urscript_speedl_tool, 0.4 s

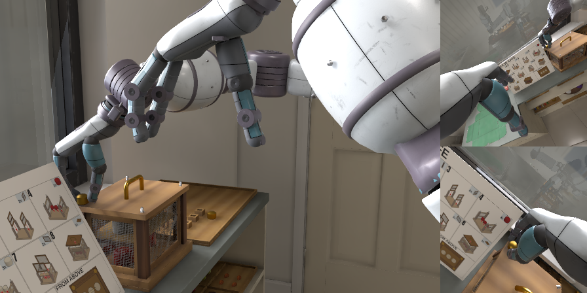R -287 354 1088, 3 100 0, -99 3 15, 19, tips 21 37 153, 34 76 155, 9 78 154. L -26 133 665, 0 100 -1, 94 0 -33, 119, tips 21 14 152, 30 -130 154, 6 -130 154. Base. Camera 543, 0 23 97, 100 0 0

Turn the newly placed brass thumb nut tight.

speedl(in_tool([0.001, -0.001, 0.000, 0.01, 0.03, 0.59]), a=5) # right
rq_move(246) # right
set_thumb([0.002, 0.010, -0.003]) # right
set_index([-0.001, -0.009, -0.001]) # right
set_middle([0.000, -0.004, -0.001]) # right
speedl(in_tool([0.000, 0.000, 0.000, 0.00, 0.00, 0.00]), a=5) # left
rq_move(0) # left
set_thumb([0.000, 0.000, 0.000]) # left
set_index([0.000, 0.000, 0.000]) # left
set_middle([0.000, 0.000, 0.000]) # left
set_base([0.000, 0.000, 0.000])
